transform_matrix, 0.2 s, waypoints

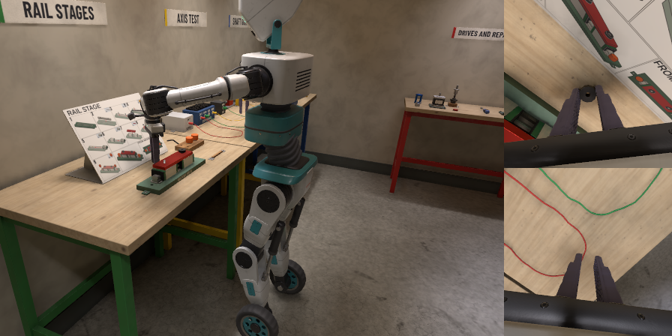R 405 -414 122, 0 0 -100, -77 -64 0, 22. L 476 253 28, 0 0 -100, 82 -57 0, 29. Base. Camera -499 1332 588, 40 -83 -38, -89 -45 5
right matrix: 0.636 -0.772 -0.003 0.405 -0.772 -0.636 0.000 -0.414 -0.002 0.002 -1.000 0.122; gripper: 0.022
left matrix: 0.574 0.819 0.002 0.476 0.819 -0.574 0.001 0.253 0.002 0.001 -1.000 0.028; gripper: 0.029
base: 0.000 0.000 0.000

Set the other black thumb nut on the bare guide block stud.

right matrix: 0.635 -0.773 0.002 0.405 -0.773 -0.635 0.003 -0.414 -0.001 -0.003 -1.000 0.122
left matrix: -0.128 0.992 0.003 0.449 0.992 0.128 0.001 0.273 0.001 0.003 -1.000 0.063; gripper: 0.019
base: 0.000 0.000 -0.001
